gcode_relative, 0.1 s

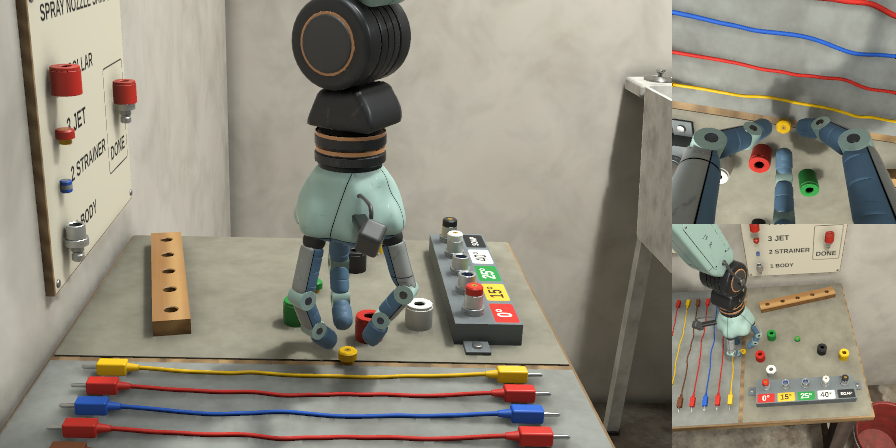R 360 -104 38, -1 0 -100, 99 -14 -1, 29, tips 0 -22 147, 19 11 147, -19 11 147. Camera 229 575 373, 19 -92 -33, -98 -21 2

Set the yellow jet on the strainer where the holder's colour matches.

G91 G1 X-0.2 Y0.5 Z-8.0 A0.0 B0.0 C0.0 S18.4
M100 (thumb) 0.0 2.5 0.0
M100 (index) -2.5 -1.6 0.0
M100 (middle) 2.5 -1.6 0.0
